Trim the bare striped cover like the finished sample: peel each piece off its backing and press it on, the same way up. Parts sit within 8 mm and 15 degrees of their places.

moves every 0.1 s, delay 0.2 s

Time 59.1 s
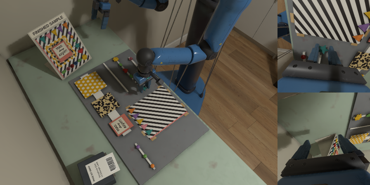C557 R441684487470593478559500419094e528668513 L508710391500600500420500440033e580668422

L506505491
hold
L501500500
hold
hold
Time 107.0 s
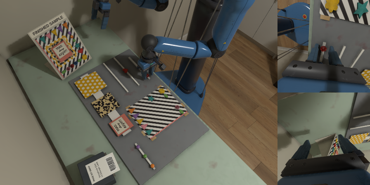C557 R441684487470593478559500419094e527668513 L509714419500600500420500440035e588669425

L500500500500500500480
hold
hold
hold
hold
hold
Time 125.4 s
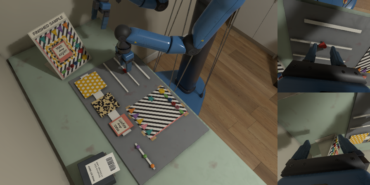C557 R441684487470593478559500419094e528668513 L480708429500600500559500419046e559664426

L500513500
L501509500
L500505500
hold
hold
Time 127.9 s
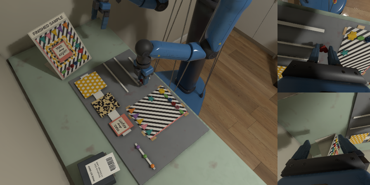C557 R441684487470593478559500419094e527668513 L505708405500600501560501420031e579668424

L528506472
L520508480
L512507487
L506505494
hold
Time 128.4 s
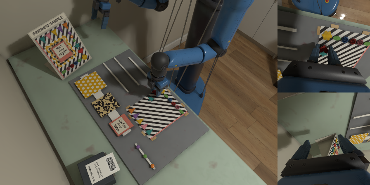C557 R441684487470593478559500419094e528668513 L520711390500600500560500420031e589668427

L500500499
hold
hold
hold
L500505501
L500510501
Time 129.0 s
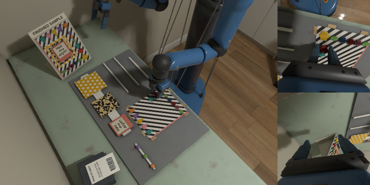C557 R441684487470593478559500419094e527668513 L520712389500600500560500420031e589668427

L500510501
L500506501500500500510
L501503500500500500507
hold
L500500500
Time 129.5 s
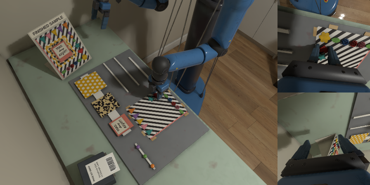C557 R441684487470593478559500419094e528668513 L520716389500600500560500420031e590668427

hold
hold
L500499500
L500494500
L500490499499500501476
L498492492493500501500
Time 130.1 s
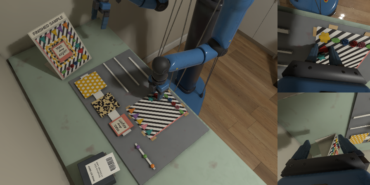C557 R441684487470593478559500419094e528668513 L520715389500600500560500420038e590668427

L496496485488500501500
L497498489491501501500
L499499496
hold
L500500500500500500493
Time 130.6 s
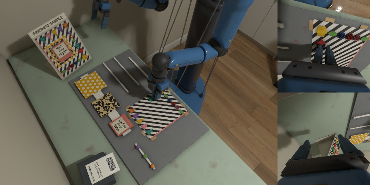C557 R441684487470593478559500419094e528668513 L519713385499599488559491420014e590668427

hold
hold
hold
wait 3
L500502500
L500505500
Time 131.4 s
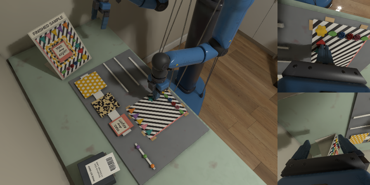C557 R441684487470593478559500419094e528668513 L519713385499599488559491420003e590668427

L501506500
L501505500
L500500500
L500496500
hold
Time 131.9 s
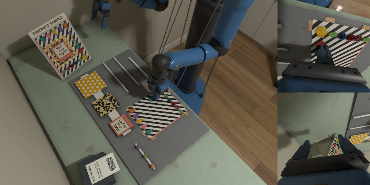C557 R441684487470593478559500419094e528668513 L519715385498599488559491420003e591668428

L500501500
L500505500
L500506500
L500505500
hold
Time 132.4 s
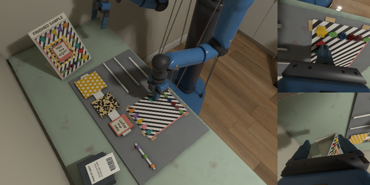C557 R441684487470593478559500419094e528668513 L519715385499599488559491420003e591668428

hold
R503500494500500500460 L501497500
R508500488500500500460 L500490500500500500540
R514499479500500500460 L495485500500503500540
R519499470 L489485501500507500540
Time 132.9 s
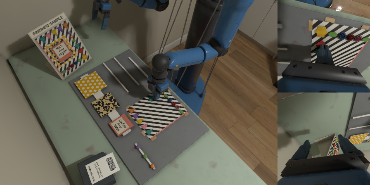C557 R443684485470593478559500419094e529668514 L519713385499599488559491420003e590668427

R521500462 L480488502501512499540
R519500457 L470491502501517498540
R513501454 L464495502501522497540
R506504452500500499500 L461498502502524497535
R498512455503500498460 L460499502502525497500
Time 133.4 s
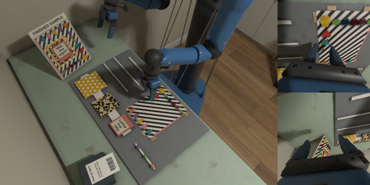C557 R452684467469593479559501419091e530668517 L509707386498599489540491409049e583668424

R491520459506500497460 L460499502502525498500
R484525464507500496460 L460499502502524498500
R480528468508500496466 L460499503502524498500
R476528471509500496500 L460499503502525499500
R473526472508500496500 L460500503502525499500
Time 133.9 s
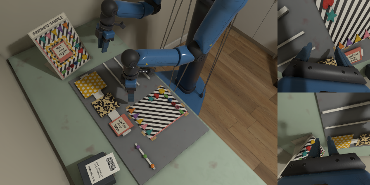C557 R448693444474596488559506419019e516668506 L487707387500600493493493400077e563665417

R470522472506500497500 L461500502501525499500
R467518472505500497500 L461499502501524500500
R464512472504500498500 L461499503502524500500
R462507472 L461499503502524500500
R464503473500500500500 L464500502502523500500
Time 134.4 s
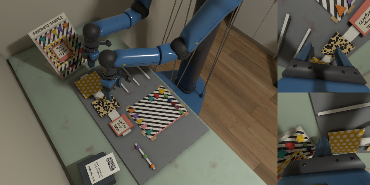C557 R430707427481598502559514421004e496659483 L462707389500600497444498417077e539654412

R468500476 L468500502501520500500
R476498483 L477500502501514500500
R485498490 L486500501501509500500
R493498496 L494500500500504501500
R497499499 L499500500500501501500
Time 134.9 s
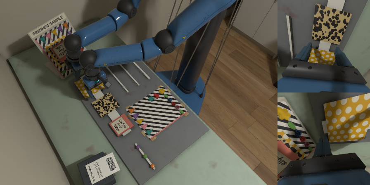C557 R415708415481598503559514421004e483648471 L447708390501600500420501440077e524642409

R499499500
L500499500
hold
hold
R500506501 L500507501
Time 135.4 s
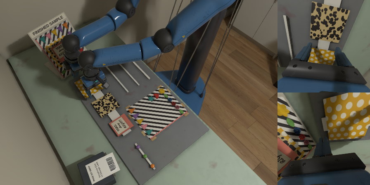C557 R415707415481598502559514421004e482648471 L447708390500600500420500440077e524642409

R501513502 L500514501
R501515502501501500500 L500515501
R500513501 L499513500
R500509499 L500510500
R501506499 L500506501
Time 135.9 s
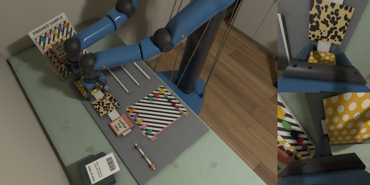C557 R415713416481598503558514420004e482648471 L447713390500600500420500440077e523641409

R503502497 L499502503
R504500496 L497500505
R504500496 L496500505
R504499495 L496499504500501500500
R504498495 L496498504
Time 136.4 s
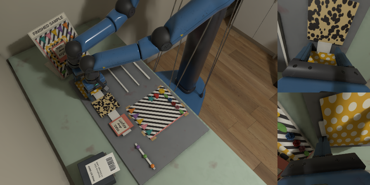C557 R416715415480598504558515420003e482647470 L446716391500600500420500440077e522640410

R504496496 L497496504
R504492496 L497491505
R505489496 L498488504
R510488493 L503487501
R517490489 L510489497
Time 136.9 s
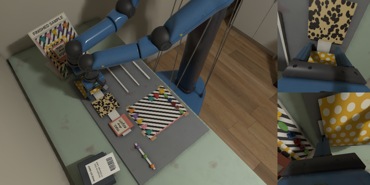C557 R416712414480598504558516420002e482647470 L446713391501600499420500440077e522640410

R529493484 L522492492
R539494479498500499500 L532494487
R547496475497500498500 L540496483
R551497473 L545497480
R553499472497500497500 L546498480
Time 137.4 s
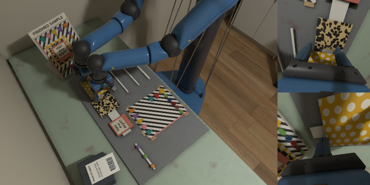C557 R431709407480598503558515420002e490651469 L461710384501600499420500440077e536652409

R553499472496500497500 L546499480
R553499472496500497500 L546500480
R553499472496500497500 L546500480
R553499472496500497500 L547499480
R553499472496499497500 L547499479
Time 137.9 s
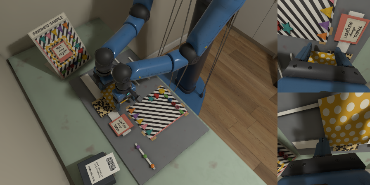C557 R457709394483598500559510420002e501653466 L487709371501600499420500440077e556662409

R553499472496500497500 L546500479
R553499472496500497500 L546500480
R553499472496500497500 L547501480
R553500472496500497500 L546502480
R550502473496499497500 L542504482
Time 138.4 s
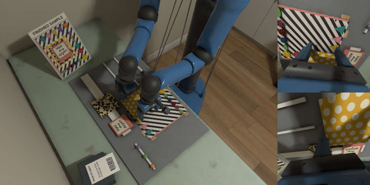C557 R481710382485599496559506419002e509652462 L511709359500600499420500440077e569666411

R544503476496499497500 L536505485
R534504481 L526507490
R523505486 L515507495
R514502491 L506505500
L500502502
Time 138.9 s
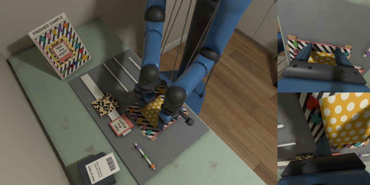C557 R502713372487599494559503419002e517648454 L532712349500600499420500440077e578667413

R505498495
L497500504
hold
hold
R500497491 L492500500
R496497488 L488500496
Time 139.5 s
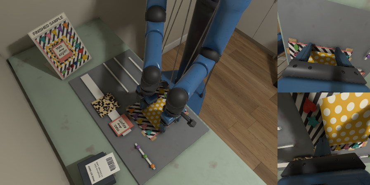C557 R503713371487599494559503419002e517647454 L533713348501600499420500440077e578667413

R501497492 L493500501
R508498499 L501500508
R511498502 L504500510
R510497500 L502500509
R508502498 L500504506
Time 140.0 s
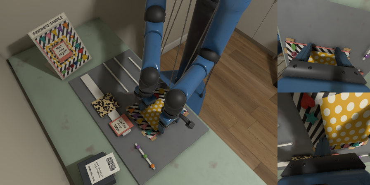C557 R502713371487599494559503419002e517647454 L532713347501600499420500440077e577667413

R505506496 L498508504
R504506495 L497508504
R504503495 L497506503
R503501498 L498503502
R501501500 L500500500
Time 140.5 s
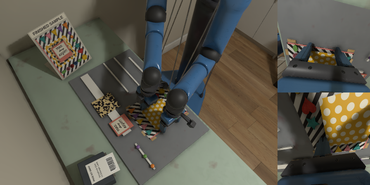C557 R503716371487599494559502419002e517647454 L533715348501600499420500440077e578667414

R500500501 L501499499
R499499502 L502499498
R499496502 L501495498
R501493500 L500492501
R505495494 L496495506
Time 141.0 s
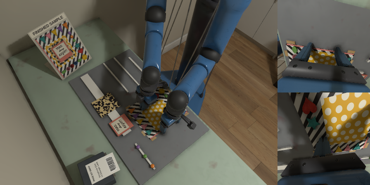C557 R502715372488599492559501419004e517649456 L534716348500600500419500441077e578667413

R508499490 L493500511
R506502492 L494503508
R502505497 L498505503
R500505499 L500505500
R500504500 L500504500
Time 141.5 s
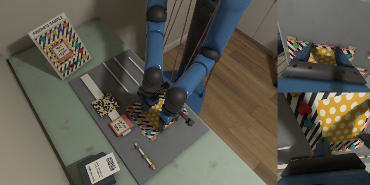C557 R505715369488599492559501419004e518646453 L531715351500600500419500441077e578668414

R500500501 L500499500
R499497501 L500496500
R499498500 L499497499
R500501499 L500501500
R500504500 L500504501
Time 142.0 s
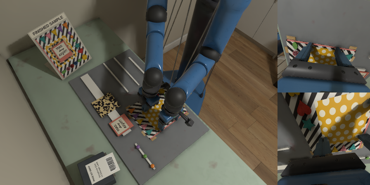C557 R505715369488599492559500419004e518646453 L531715351500600500419500441077e578668414

R500505501 L500505501
R500505501 L500504500
hold
hold
R500498501 L500497500
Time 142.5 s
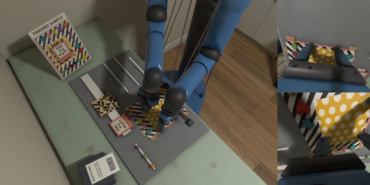C557 R505715369488599491559500419004e518646452 L531716351500600500419500441077e578667414

R499491501 L499490500
R494485501 L494485500
R487483503 L487483503
R475486506 L476485505
R465490508 L466489506
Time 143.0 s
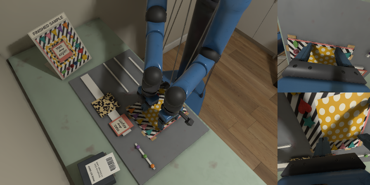C557 R503711369488599492559500419004e517647454 L529711351500600500419500441077e577667413

R457494509 L458494507
R453498510 L455498508
R452499510 L454499508
R452499510 L454499508
R453499510500500500500 L454499508
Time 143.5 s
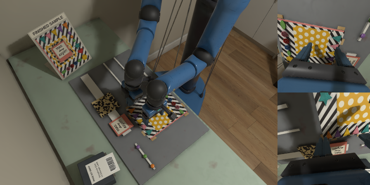C557 R481707374489599492559500419004e507648456 L509707355501600500419500441077e565664407

R452500511 L454499508
R452500511 L453499508
R453500510 L454500508
R456501509 L458500507
R461500508 L463500506
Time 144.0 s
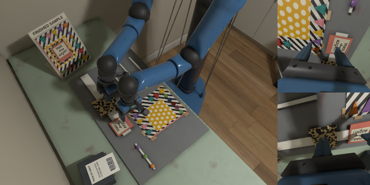C557 R457707379489599492559500419004e497645457 L485707359501600500419501441077e551658402

R473500506 L474501505
R484501504 L485501503
R493500502 L493500501
R498499501
L500500500
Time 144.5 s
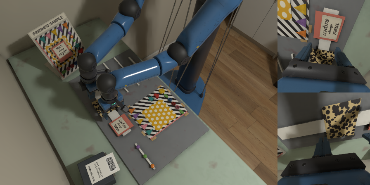C557 R439708383489599492559500419004e487639455 L468708362500600500419500441077e538650399

R500500500
hold
hold
hold
R501506500 L500506501
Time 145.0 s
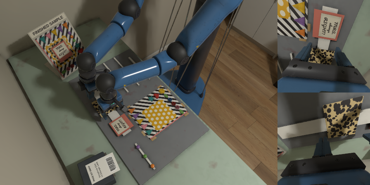C557 R439708383489599492559500419004e487639455 L467708362500600500419500441077e538650399

R501513500 L500512501
R500515501 L501514501
R500513500 L500513500
R500509500 L500510501
R501505499 L499506501
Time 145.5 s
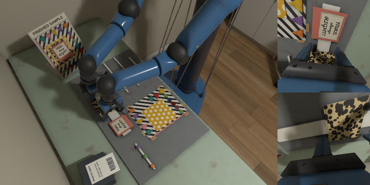C557 R439714383489599492559500419004e487638454 L467714362500600500419500441077e538650399

R502503497 L498503503
R504501496 L497500504
R504499495 L497499505
R504499495 L497499505
R504497495 L497498505
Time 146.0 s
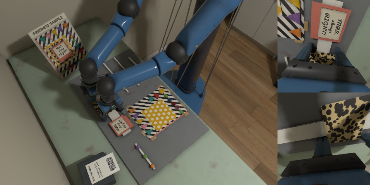C557 R440716382489599492559501419003e486636453 L467716363500600500419500441077e537650400

R504495495 L497496504
R504492495 L496492504
R505489495 L498488504
R510488495 L503488504
R518489493 L510490502
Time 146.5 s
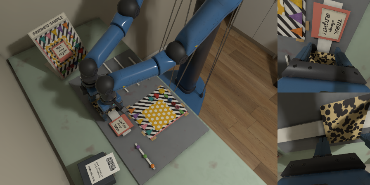C557 R440713382488599493559502419002e487636452 L467713363501600499420500440077e537650400

R529492491 L522493499
R539493489 L531494497
R547495487 L539496496
R551497486 L544498495
R553498486 L545500495
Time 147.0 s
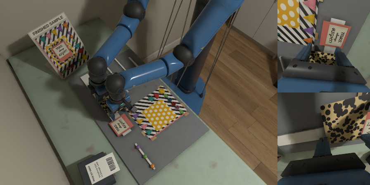C557 R452709380488599493559502419002e493641455 L479709361501600499420500440077e545655402

R553498487 L545500495
R553499486 L545500495
R553499486 L546500495
R553499486 L545500495
R552499486 L545502495
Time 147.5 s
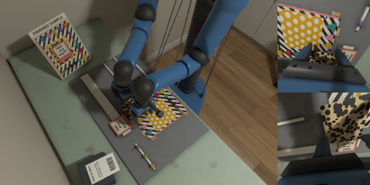C557 R478710374487599494559502419002e505646455 L505709356500600499420500440077e563664407

R549501487 L542504496
R543502488 L536505497
R533503490 L525506498
R522504492 L515507500
R513502493 L506505502
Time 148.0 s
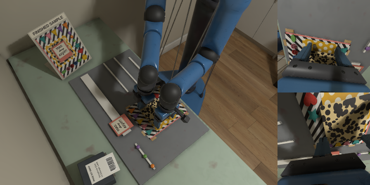C557 R502711370487599494559503419002e517646452 L529711351500600499420499440077e577667414

hold
R505498495 L498500504
hold
hold
hold
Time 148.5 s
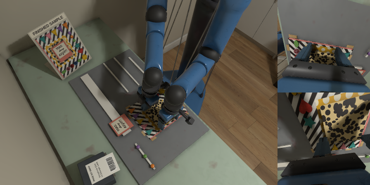C557 R504713369488599494559502419002e518645452 L531712350501600499420500440077e578668414

R499497491 L492501500
R495497488 L488501497
R501497493 L494500501
R509497500 L502500508
R512498502 L504500511
R510498501 L503500509
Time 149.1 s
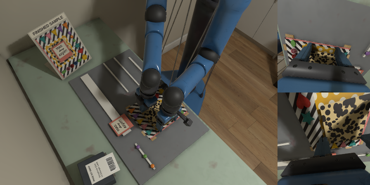C557 R503713368488599494559502419002e517645451 L530712349501600499420500440077e577667413

R507501498 L500504507
R505506496 L498508504
R504506495 L497509503
R504503495 L497506503
R502500497 L499503502
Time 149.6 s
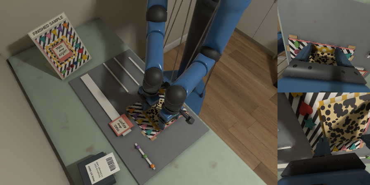C557 R505714370488599494559502419002e518646452 L532714351501600499420500440077e578668415

R501500499 L500501500
R500500501 L501500499
R499499502 L502499498
R499496502 L501495498
R500493500 L499492501
